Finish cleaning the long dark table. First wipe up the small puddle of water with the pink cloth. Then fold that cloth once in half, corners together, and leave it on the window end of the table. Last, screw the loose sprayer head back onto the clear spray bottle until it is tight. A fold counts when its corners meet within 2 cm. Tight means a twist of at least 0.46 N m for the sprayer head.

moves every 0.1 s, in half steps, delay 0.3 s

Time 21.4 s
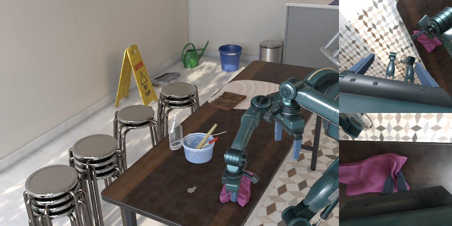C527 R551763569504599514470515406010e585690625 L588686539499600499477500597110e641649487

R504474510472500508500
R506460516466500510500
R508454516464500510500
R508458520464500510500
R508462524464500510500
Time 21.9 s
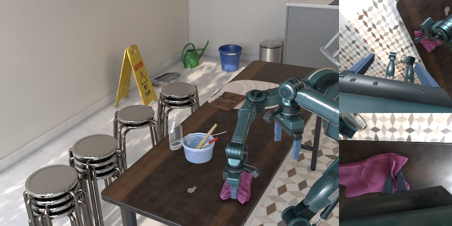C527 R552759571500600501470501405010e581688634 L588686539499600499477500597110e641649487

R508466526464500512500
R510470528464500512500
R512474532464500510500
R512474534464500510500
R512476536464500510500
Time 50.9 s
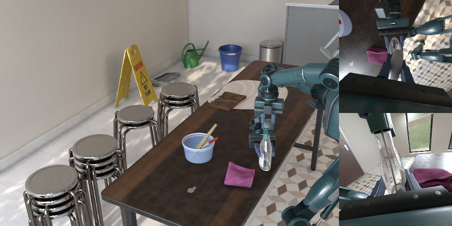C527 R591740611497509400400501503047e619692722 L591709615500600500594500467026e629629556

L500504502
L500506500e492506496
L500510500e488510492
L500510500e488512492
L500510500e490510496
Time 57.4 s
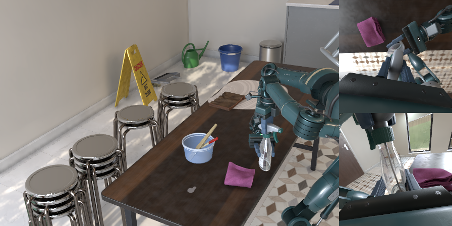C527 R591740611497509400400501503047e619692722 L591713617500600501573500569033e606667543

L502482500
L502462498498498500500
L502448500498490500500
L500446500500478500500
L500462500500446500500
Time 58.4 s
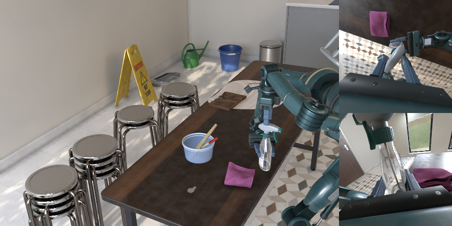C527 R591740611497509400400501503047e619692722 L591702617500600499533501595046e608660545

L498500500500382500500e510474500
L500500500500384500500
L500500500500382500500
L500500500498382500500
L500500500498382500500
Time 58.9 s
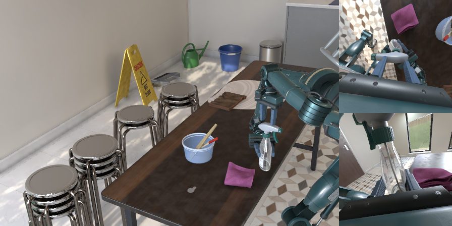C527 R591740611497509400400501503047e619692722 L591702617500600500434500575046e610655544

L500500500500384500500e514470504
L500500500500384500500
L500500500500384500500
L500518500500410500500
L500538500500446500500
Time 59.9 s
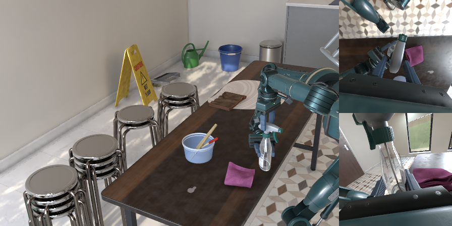C527 R591740611497509400400501503047e619692722 L591710617500600500427500431046e614646546

hold
hold
hold
hold
L500500500500508500500
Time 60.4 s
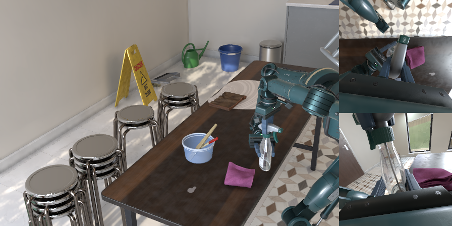C527 R591740611497509400400501503047e619692722 L591714617500600500428500431026e613648546

L500502500500528500500
L500504500500552500500
L500506500500574500500
L502504500500588500500
L502504500500594498500
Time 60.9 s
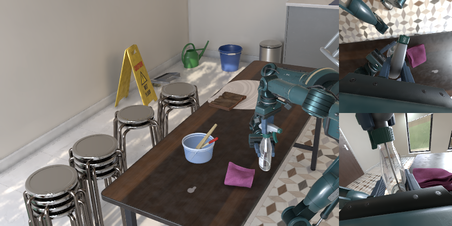C527 R591740611497509400400501503047e619692722 L591714617499600500419499441026e613649545

L502504500500594498500
L502504500500592498500
L502504500500594498500
L502504500500594496500
L504504500500594496500
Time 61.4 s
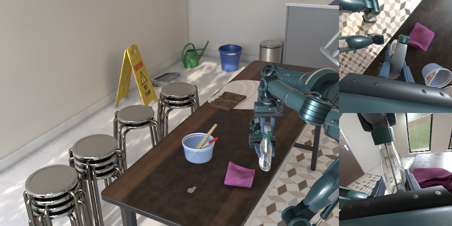C527 R591740611497509400400501503047e619692722 L591714617498600500401498515026e610654544

L504504498498594496500
L504504498498586498500
L504506498498560498500
L504504498498538498500
L504504498496530496500
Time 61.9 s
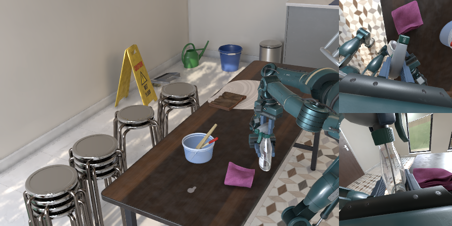C527 R591740611497508400400501503047e619692722 L591714617498600501444498583026e608660543

L504504498496530498500
L502506498496528498500
L502504498496528498500
L502504498496528498500
L504506498496528498500
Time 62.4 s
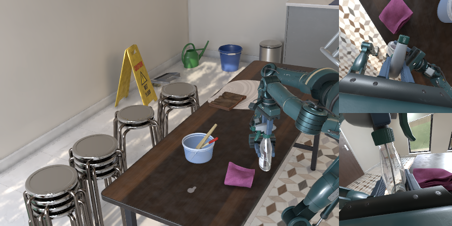C527 R591740611497508400400501503047e619692722 L591714617499600501475499597026e608662543

L504506498498528498500
L502504498498530498500
R500500500500500500500 L500500500500496500500
hold
hold
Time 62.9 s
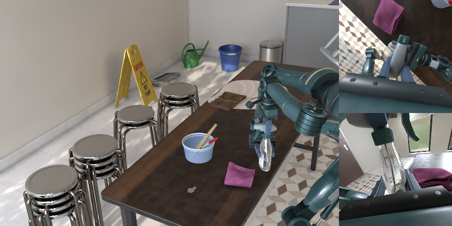C527 R591740611496509400400501504047e619693722 L591714617499600501499499600026e607664543

hold
hold
L500500500500512500500
L500500500500528500500
L500500500500536500500
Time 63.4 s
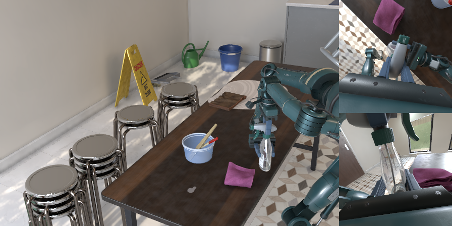C527 R591740611497508400400500503047e618692722 L591714617499600501495499600026e607664543

L500500500500534500500
L502500500500522500500
R502500500500494500500
hold
hold
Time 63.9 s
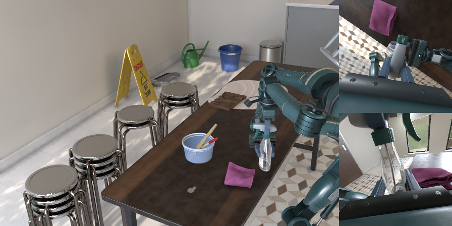C527 R591740611495509401400501505047e619693722 L591714617500600501516499599026e607665543

L500500500500508500500
L500500500500510500500
hold
R502500498498494500500
hold
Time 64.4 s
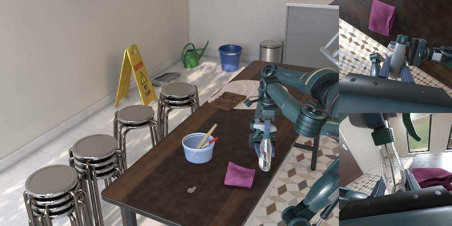C527 R591740611496509400400500505047e619692722 L591714617499600502519499598026e607665543

hold
L502498500500504500529
hold
L500500500
R500498500
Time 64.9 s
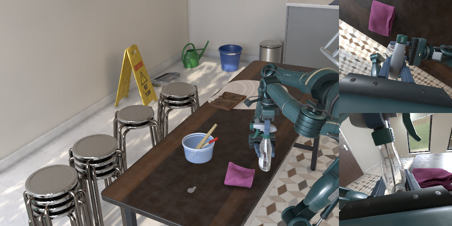C527 R591740611496508400400500504047e619693722 L591714617499600501519499598026e607665543

R500498500500502500500
hold
L500496500
R500500500500502500500 L500476500
L500454500
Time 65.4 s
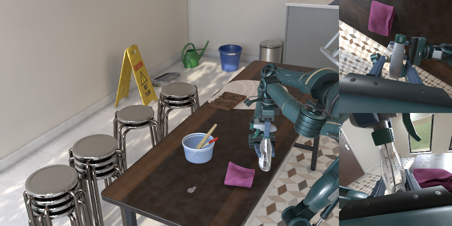C527 R591740611497508400400500503047e618693721 L591714617499600501521499598055e607665543

L502434498
L508424492
L524424478
R498500506 L542432464
R492498528500504500500 L556446454
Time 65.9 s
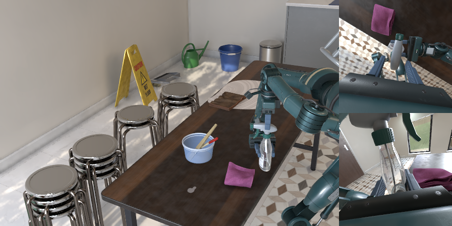C527 R591740611497508400400500503047e619693722 L591704617499600501521499598055e608661543

R482498556500510500500 L562456450
R474498582500514500500 L554468456e516476454
R470498600500516500500 L542476464e520472462
R466498610500518500500 L524486480e514478480
R464498610500518500500
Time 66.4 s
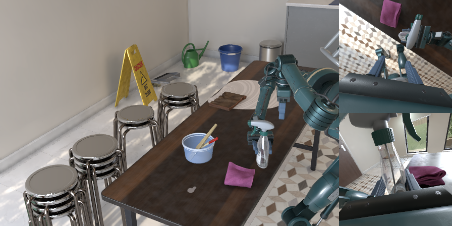C527 R588740619492508401400500508047e623691724 L604689606499600502521499598055e611653534

R458498608500520500500
R454500606500520500500
R450498604500522500500
R444498604500524500500
R438498600500526500500
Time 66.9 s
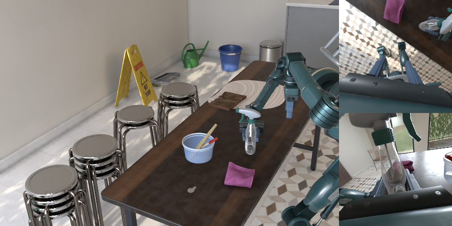C527 R579740647476508403403500525047e639686730 L608687603499600501521499598055e614649529

R432496600500528500500
R426496590500528500500
R416498584500526500500
R404498568500526500500
R394498552500524500500
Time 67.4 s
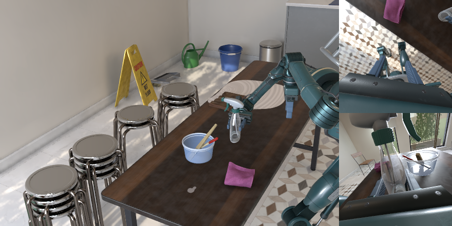C527 R563739674455509411411501546047e643684731 L608687603499600501521499598055e614649529

R388498532500522500500
R384498517500520500500
R382498505500518500500e420516468
R382500495500516500500
R386498486500514502500
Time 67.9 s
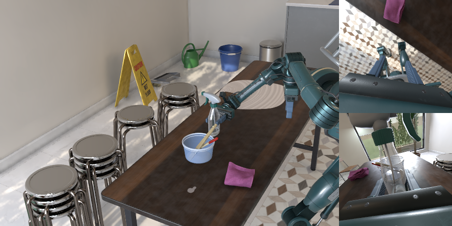C527 R537739688438509422422501563047e633688728 L608687603499600501521499598055e614649529

R396504478500514500500
R414504470
R432506462502506500500
R444508456
R450508452
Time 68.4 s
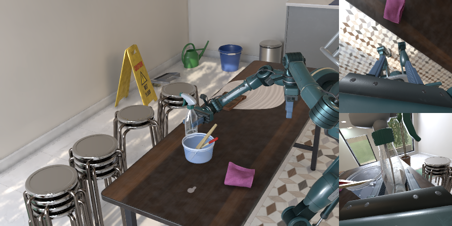C527 R509739686428508431431501572047e612693718 L608687603499600501521499598055e614649529

R456510454e460512456
R462506458
R478502472
R492502490
hold
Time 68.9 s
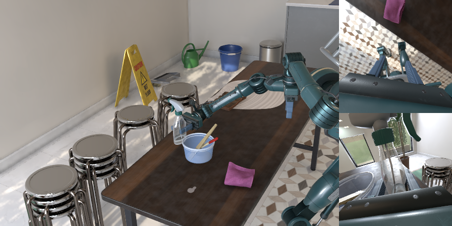C527 R495741675427508432432500573047e601698706 L608687603499600501521499598055e614649529

hold
R500506500498498500500
R500514498
R498520498500498500500
R498516496500498500500
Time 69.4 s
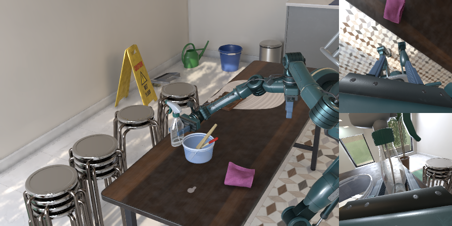C527 R493742673427508432432500573047e598699703 L608687603499600501521499598055e614649529

R500510498
R500502498500500500531
hold
hold
hold
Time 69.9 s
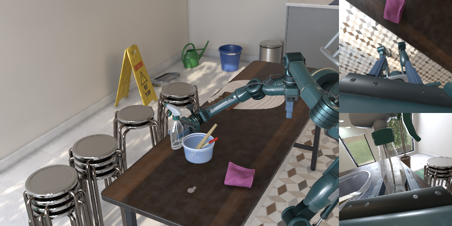C527 R493745673428508431431501572047e596702700 L608687603499600501521499598055e614649529

hold
hold
R502500502
R514500516
R530498530
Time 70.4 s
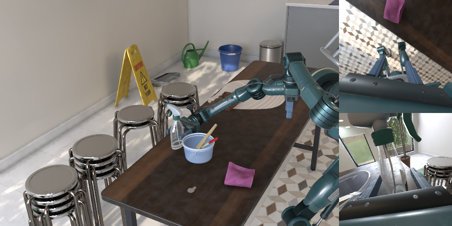C527 R493745673428508431431501572078e596702700 L608687603499600501521499598055e614649529

R540496540
R542494540
R542492542
R544490546
R546482554
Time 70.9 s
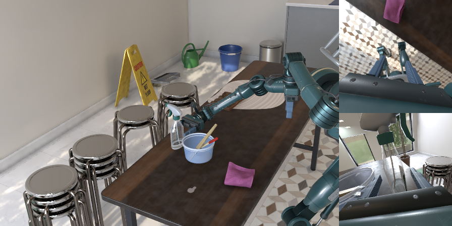C527 R499745679428508431431501572078e601700706 L608687603499600501521499598055e614649529

R546474558
R540474552e534472530
R532480540
R516488520
R506496508
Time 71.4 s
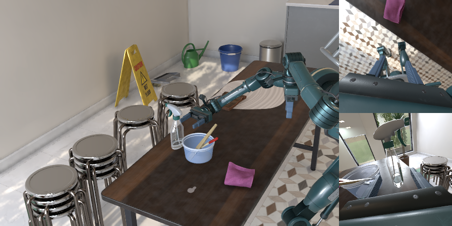C527 R511740692428508431431501572078e611695716 L608687603499600501521499598055e614649529

hold
R500500500
hold
hold
hold
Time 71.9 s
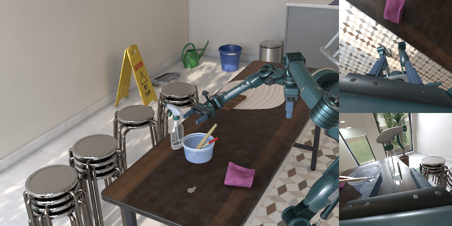C527 R514738696428508431431501572078e615692719 L608687603499600501521499598055e614649529

hold
hold
hold
hold
hold
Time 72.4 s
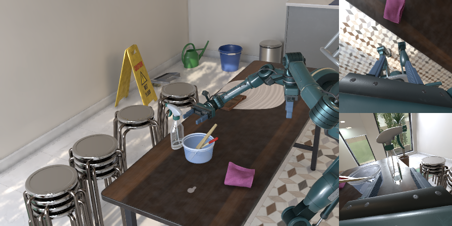C527 R514738696428508431431501572078e615692719 L608687603499600501521499598055e614649529

done
